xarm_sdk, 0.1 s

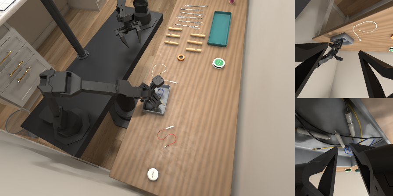R 450 -137 26, 24 46 -85, -88 47 1, 26. L 228 61 167, 57 -52 -64, 68 73 0, 66. Camera 653 -506 818, -28 38 -88, 90 42 -11
right.set_servo_cartesian([449.5, -136.7, 25.5, 179.4, 31.3, -118.4])
right.set_gripper_position(340)
left.set_servo_cartesian([227.8, 60.6, 167.0, 179.9, 50.6, 137.2])
left.set_gripper_position(850)

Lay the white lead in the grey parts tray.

left.set_servo_cartesian([227.8, 60.5, 166.7, 179.8, 50.5, 137.2])
